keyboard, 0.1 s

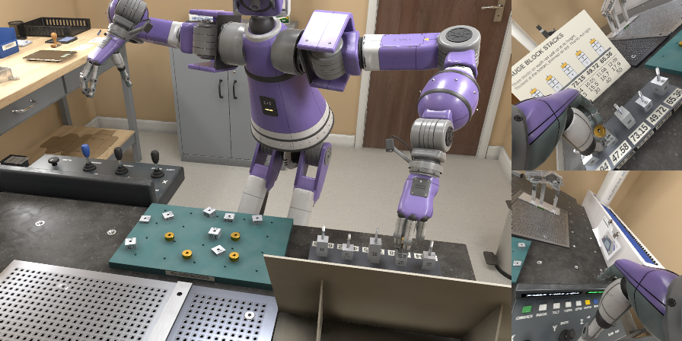R -409 422 1243, 0 100 0, -73 0 -68, 96, tips 15 -12 123, 21 106 124, 4 106 125, -13 107 122. L 303 604 790, 1 100 1, 39 -1 92, 27, tips 15 -26 124, 24 -68 125, 6 -68 125, -10 -40 66. Camera 695, -1 48 87, 100 1 0

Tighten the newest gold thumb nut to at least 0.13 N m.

L> q7
